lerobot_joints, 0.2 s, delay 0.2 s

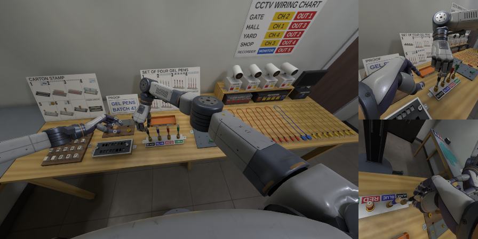R joints 77 -13 -85 28 113 -92 -104, 543 120 138, 0 0 -100, -81 58 0, 12, tips 15 33 124, 24 61 125, 6 60 125, -10 40 66, -21 39 59. L joints 94 71 -127 100 21 23 99, 533 249 175, 3 -73 -68, -92 24 -30, 10, tips 15 -29 124, 15 -64 125, 7 -44 74, -10 -40 66, -21 -39 60. Torso joints 727. Base. Head -7 49. Camera 128 -9 656, 66 -8 -75, -12 -99 0
{"right_j1.pos": 77.2, "right_j2.pos": -13.4, "right_j3.pos": -84.9, "right_j4.pos": 28.5, "right_j5.pos": 112.8, "right_j6.pos": -91.7, "right_j7.pos": -104.2, "right_grip.pos": 13, "right_thumb_x.pos": 14.6, "right_thumb_y.pos": 33.0, "right_thumb_z.pos": 124.1, "right_index_x.pos": 24.0, "right_index_y.pos": 60.6, "right_index_z.pos": 125.5, "right_middle_x.pos": 6.2, "right_middle_y.pos": 60.3, "right_middle_z.pos": 125.2, "right_ring_x.pos": -9.6, "right_ring_y.pos": 40.3, "right_ring_z.pos": 65.9, "right_little_x.pos": -20.9, "right_little_y.pos": 39.0, "right_little_z.pos": 59.4, "left_j1.pos": 93.5, "left_j2.pos": 71.0, "left_j3.pos": -127.0, "left_j4.pos": 99.7, "left_j5.pos": 21.3, "left_j6.pos": 22.8, "left_j7.pos": 99.2, "left_grip.pos": 10, "left_thumb_x.pos": 15.2, "left_thumb_y.pos": -29.0, "left_thumb_z.pos": 124.0, "left_index_x.pos": 15.4, "left_index_y.pos": -64.3, "left_index_z.pos": 124.9, "left_middle_x.pos": 6.5, "left_middle_y.pos": -43.7, "left_middle_z.pos": 74.1, "left_ring_x.pos": -9.9, "left_ring_y.pos": -40.1, "left_ring_z.pos": 66.0, "left_little_x.pos": -21.0, "left_little_y.pos": -39.0, "left_little_z.pos": 59.5, "t1.pos": 727.2, "forward.pos": 0.0, "left.pos": 0.0, "turn_left.pos": 0.0, "pan.pos": -6.9, "tilt.pos": 48.7}

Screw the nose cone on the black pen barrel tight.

{"right_j1.pos": 77.2, "right_j2.pos": -13.5, "right_j3.pos": -84.9, "right_j4.pos": 28.3, "right_j5.pos": 112.8, "right_j6.pos": -91.7, "right_j7.pos": -104.3, "right_grip.pos": 2, "right_thumb_x.pos": 14.7, "right_thumb_y.pos": 38.2, "right_thumb_z.pos": 124.5, "right_index_x.pos": 23.6, "right_index_y.pos": 55.7, "right_index_z.pos": 125.6, "right_middle_x.pos": 6.1, "right_middle_y.pos": 55.2, "right_middle_z.pos": 124.9, "right_ring_x.pos": -9.6, "right_ring_y.pos": 40.3, "right_ring_z.pos": 65.6, "right_little_x.pos": -21.1, "right_little_y.pos": 39.1, "right_little_z.pos": 58.9, "left_j1.pos": 93.5, "left_j2.pos": 71.0, "left_j3.pos": -127.0, "left_j4.pos": 99.6, "left_j5.pos": 21.3, "left_j6.pos": 22.8, "left_j7.pos": 99.2, "left_grip.pos": 11, "left_thumb_x.pos": 15.2, "left_thumb_y.pos": -28.5, "left_thumb_z.pos": 124.0, "left_index_x.pos": 15.3, "left_index_y.pos": -64.4, "left_index_z.pos": 124.8, "left_middle_x.pos": 6.4, "left_middle_y.pos": -43.6, "left_middle_z.pos": 73.4, "left_ring_x.pos": -9.9, "left_ring_y.pos": -40.0, "left_ring_z.pos": 66.0, "left_little_x.pos": -20.7, "left_little_y.pos": -39.0, "left_little_z.pos": 59.6, "t1.pos": 727.2, "forward.pos": 0.0, "left.pos": -0.1, "turn_left.pos": 0.0, "pan.pos": -6.8, "tilt.pos": 48.7}
